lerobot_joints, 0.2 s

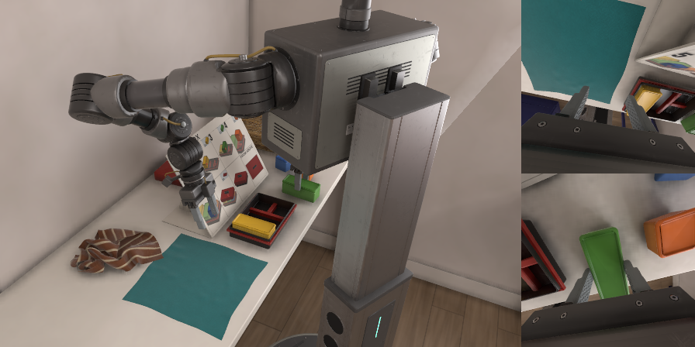R joints 67 24 -120 102 -54 -28 -40, 373 -188 53, 0 0 -100, 41 -91 0, 55. L joints 77 38 -125 119 -51 -11 13, 295 238 134, -27 -14 -95, 49 -87 -1, 66. Torso joints 933. Base. Camera -645 752 977, 67 -50 -54, -58 -81 2
{"right_j1.pos": 67.0, "right_j2.pos": 23.9, "right_j3.pos": -120.2, "right_j4.pos": 101.5, "right_j5.pos": -54.3, "right_j6.pos": -28.1, "right_j7.pos": -39.9, "right_grip.pos": 50, "left_j1.pos": 77.4, "left_j2.pos": 38.4, "left_j3.pos": -125.3, "left_j4.pos": 119.3, "left_j5.pos": -50.8, "left_j6.pos": -11.4, "left_j7.pos": 13.1, "left_grip.pos": 60, "t1.pos": 932.8, "forward.pos": 0.0, "left.pos": 0.0, "turn_left.pos": 0.0}

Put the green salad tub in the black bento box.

{"right_j1.pos": 68.4, "right_j2.pos": 24.3, "right_j3.pos": -119.7, "right_j4.pos": 104.0, "right_j5.pos": -56.2, "right_j6.pos": -28.0, "right_j7.pos": -37.8, "right_grip.pos": 45, "left_j1.pos": 77.4, "left_j2.pos": 38.5, "left_j3.pos": -125.3, "left_j4.pos": 119.4, "left_j5.pos": -50.8, "left_j6.pos": -11.5, "left_j7.pos": 13.0, "left_grip.pos": 60, "t1.pos": 932.9, "forward.pos": 0.1, "left.pos": 0.0, "turn_left.pos": 0.0}
